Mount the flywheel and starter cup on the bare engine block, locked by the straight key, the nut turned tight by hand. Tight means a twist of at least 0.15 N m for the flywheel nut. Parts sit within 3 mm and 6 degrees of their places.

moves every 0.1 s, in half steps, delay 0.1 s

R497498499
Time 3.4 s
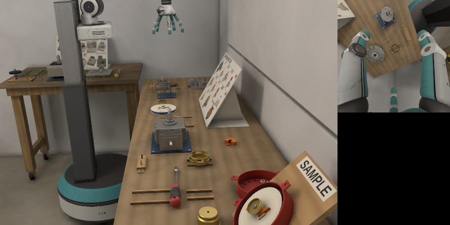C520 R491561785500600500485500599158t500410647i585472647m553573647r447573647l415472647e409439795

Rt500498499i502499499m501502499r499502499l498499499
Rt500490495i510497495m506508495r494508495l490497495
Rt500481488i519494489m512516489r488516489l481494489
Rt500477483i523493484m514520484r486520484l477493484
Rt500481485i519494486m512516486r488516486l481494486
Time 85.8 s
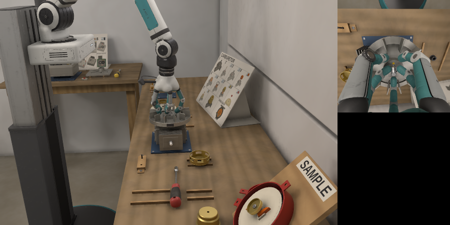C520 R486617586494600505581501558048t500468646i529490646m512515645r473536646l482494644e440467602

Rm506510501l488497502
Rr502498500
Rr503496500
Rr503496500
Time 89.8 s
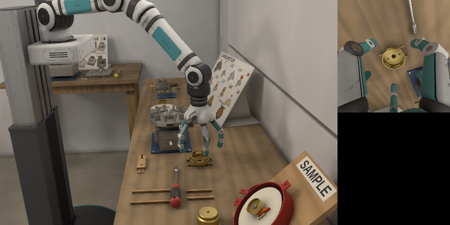C520 R515632534500600500477500597126t500429646i567478647m541557647r458558647l433478647e448506578

hold
R498506501t500503500i497501500m498497500r502498500l503501500
R498518501t500507500i493502500m496494500r504495500l507502500
R498530501t500510500i490503500m494492500r505492500l510503500
R498536501499498498500t500510500i489504500m494491500r506491500l511503500
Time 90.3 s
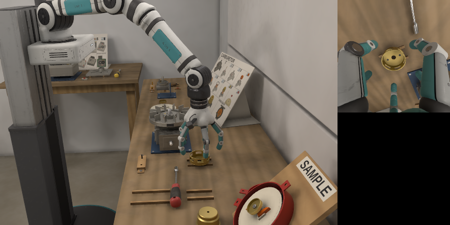C520 R515637534500600500477500597111t500437646i560480647m537551647r462552647l440480647e449510578

R499532503t500507500i489504500m493491500r507490500l511504500
R499522503t500505500i489504500m493490500r507491500l511504500
Rt500504500i489504500m493490500r507491500l511504500
R498500501t500506500i489504500m493490500r507491500l511504500
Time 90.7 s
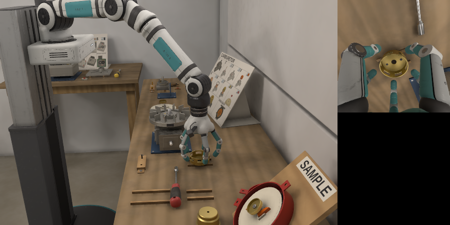C520 R515642534500600500476500597091t500443646i548484647m530542647r469543647l451484647e449514578

Rt500508500i489504500m493490500r507490500l511504500
Rt500510500i489503500m493491500r507490500l511503500
Rt500511500i495501500m497496500r503496500l505501500
Rt500511500i500499500m501501500r500500499l500500499
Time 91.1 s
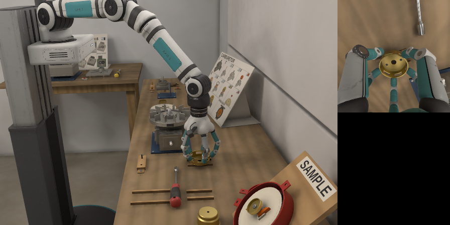C520 R515642534501600500476500597070t500454647i540487647m524534647r475534647l460487647e449514578

Rt500501500i495502499m497496499r503496499l505502499
Rt500506497i483506494m489485494r511486494l517506494
Rt500515494i471510487m481474487r518475488l529509488
Rt500523491i464512482m478470482r522470483l536512482
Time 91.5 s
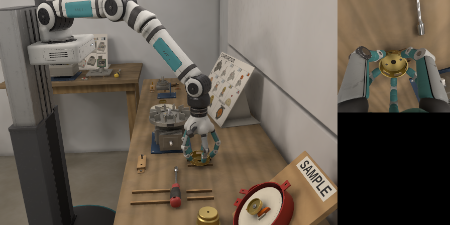C520 R515642534500600500476500597065t500458646i538487647m524532646r476533646l461486646e449514578

R498496501
R498488501m479473484r521472484l535514483
R498474501500502500500
R497454503500504500500
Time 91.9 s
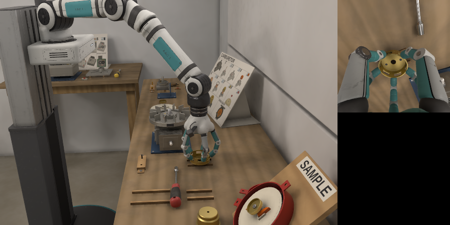C520 R515639534500600500477500597064t500459646i537487646m523531646r477532646l461486646e449512578

R494434507500508500500t500521492
R491418519500522500500
R484408532500540500500
R476410548500556500500
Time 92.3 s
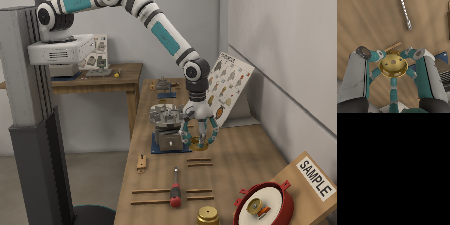C520 R513621539501600500500500600064t500459645i537487646m523531646r477532646l461486646e446496581

R470420560501568502500
R468434565503572501500
R467448568503574501500
R465458569501574502500
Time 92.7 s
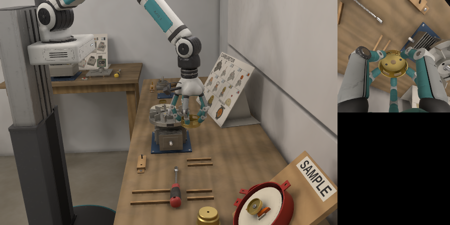C520 R507609551501600500546500589064t500459645i537487646m523531646r477532646l461486646e441477589

R463464574501574502500
R459470580500574500500r520471484
R457476585500572500500
R456484588503564501500
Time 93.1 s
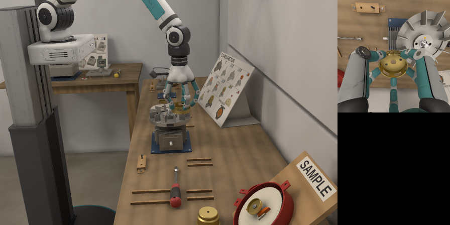C520 R497602571501600499589500545064t500459645i537487646m523531646r476532646l461486646e436464598

R457494585503552501500
R463506574501536502500
R471516557500520500500
R482520532502508499500
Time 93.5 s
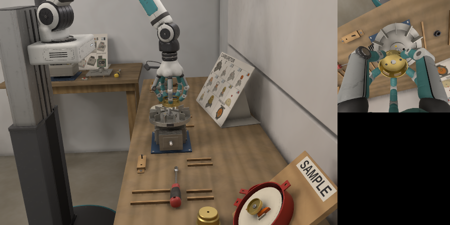C520 R491604585500600500597500524064t500459645i537487646m523531646r476532646l461486646e434459606

R492518512
R496510502
R497502499500500500500
hold
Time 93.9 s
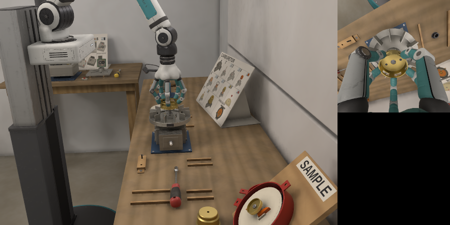C520 R490607587500600500597500523064t500459645i537487646m523531646r476532646l461486646e435460606

hold
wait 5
Ri466512483m478473484r519471485
hold
R499498498
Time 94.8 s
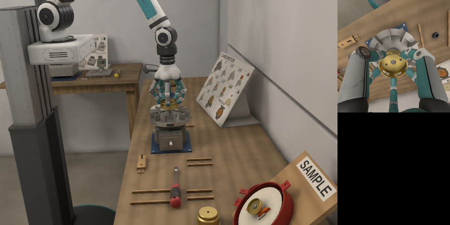C520 R490607587500600500597500523064t500459645i537487646m523531646r476532646l461486646e435460606

hold
hold
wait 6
R496504502498498501500i466511483m480472484r520471484l535515483
R496510502498496501500
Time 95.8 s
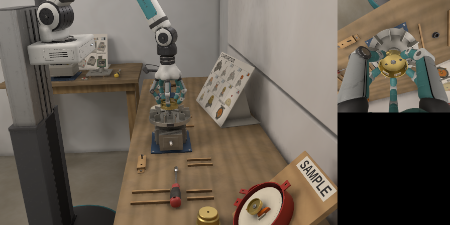C520 R490607586500600500597500523064t500459645i537487646m523532646r476532646l461486646e435461606

R499514503
R498516501497498499500
R498516501
R498516501
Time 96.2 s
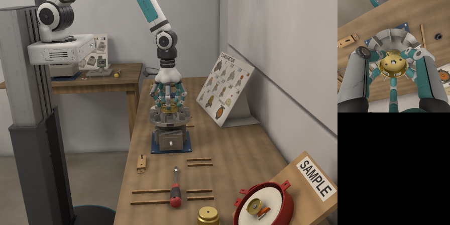C520 R490611587500600498597500525064t500459645i537487646m523531646r476532646l461486646e438463605

R497514499
R497512499
R497506499502496499500
R497500499500494500500
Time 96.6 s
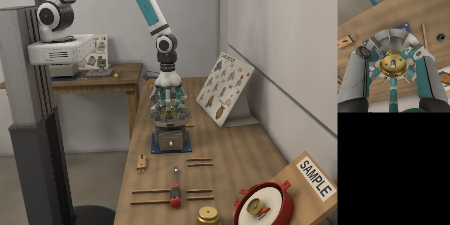C520 R490614587500600499597500526064t500459645i537487646m523531646r476532646l461486646e439465605

R497500499500496500500
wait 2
R498502501t500516495i473508489m483479489r515477490l527512489
Rt500505498i490503497m494492497r506492497l510504497
Rt500499500i500500501m500500501r500500501l500500501
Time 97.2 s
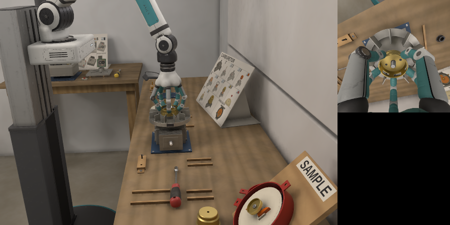C520 R490614587500600499596500528066t500457645i538486647m523532647r475533646l460486647e439465605

Ri501500500m501500500r500501500l499500500
Rm501500500
Rt500500499i500500499m500500499r500500499l500500499
Rt500497500i502499500m501502500r499502500l498500500
R497498499t500496500i504499500m502504500r498503500l497499500
